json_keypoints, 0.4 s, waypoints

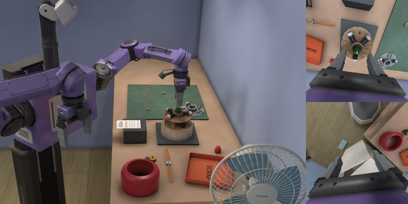R 375 -199 1138, 0 0 -100, 0 100 0, 94. L 355 482 995, 0 0 -100, -60 80 0, 63. Base. Camera 1163 -920 1803, -50 74 -45, 82 58 3
{"right": {"points": [374.4, -199.4, 1257.5, 374.7, -256.3, 1137.5, 374.5, -142.3, 1137.5]}, "left": {"points": [355.7, 481.7, 1114.5, 330.5, 515.0, 994.6, 380.5, 448.8, 994.4]}, "base": [0.0, 0.0, 0.000]}

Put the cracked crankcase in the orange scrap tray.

{"right": {"points": [374.4, -199.3, 1257.5, 374.7, -256.2, 1137.4, 374.5, -142.2, 1137.5]}, "left": {"points": [356.0, 482.1, 1051.9, 330.8, 515.3, 932.0, 380.9, 449.2, 931.9]}, "base": [-0.3, 0.0, 0.000]}
